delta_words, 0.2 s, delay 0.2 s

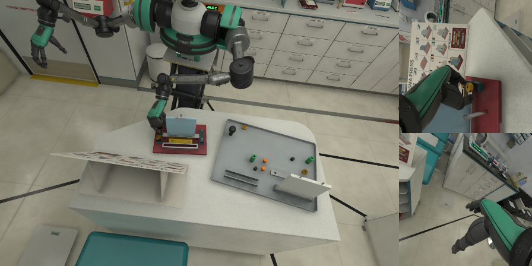R -609 647 803, 0 100 1, -45 1 -89, 96, tips 15 -12 123, 21 106 124, 4 106 125, -13 107 122, -28 104 102. L -115 810 555, 36 83 -42, 72 3 69, 12, tips 16 -28 124, 16 -64 126, 7 -45 63, -10 -43 56, -22 -42 51. Base. Camera 868, 7 83 55, 100 -8 0

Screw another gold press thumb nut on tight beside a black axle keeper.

R right 1t500500500 L right 2 away 10 tipaway 0 open 1t499500500i500498500m500501506r500501502l500501501 B500500500
